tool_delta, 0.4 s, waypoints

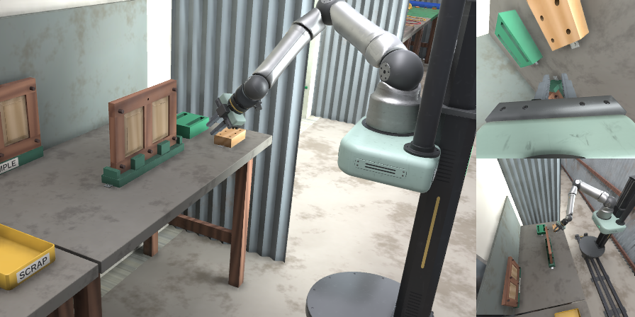R -48 613 1685, -59 75 31, 44 62 -65, 24. Base. Camera 690, 2 39 92, 100 -6 0

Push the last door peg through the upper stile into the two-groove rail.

R573471488487513574500 B500500500
